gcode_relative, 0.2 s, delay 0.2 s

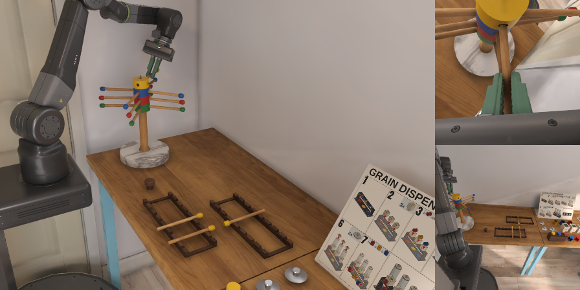R 513 176 307, -45 -13 -88, -69 67 26, 8. Camera -113 -1326 800, 48 76 -44, 85 -52 2

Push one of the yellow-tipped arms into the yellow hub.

G91 G1 X-1.0 Y-0.6 Z-0.2 A0.0 B0.0 C0.0 S0.0
